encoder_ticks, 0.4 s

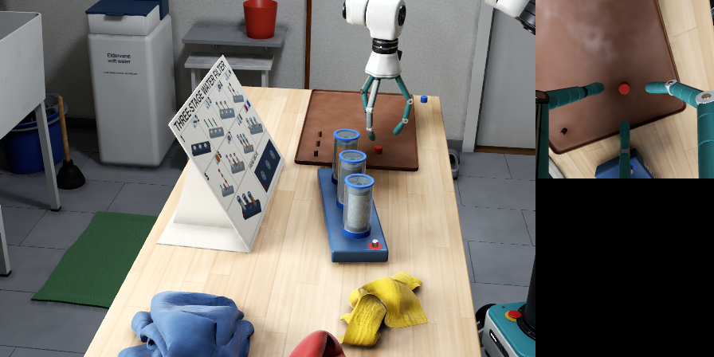R joints 124 58 -123 116 -80 76 123, 443 -221 887, 0 1 -100, -33 94 1, 67, tips 0 -40 200, 35 20 199, -34 20 199. Torso joints 281. Base. Camera 1021 1438 1642, -16 -88 -46, -98 18 0
3456,2706,643,3365,1136,2909,3448,67,0,-40,200,35,20,199,-34,20,199,281,0,0,2048

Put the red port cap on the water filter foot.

3436,2713,635,3373,1110,2891,3449,67,0,-40,200,35,20,200,-34,21,199,281,0,0,2048
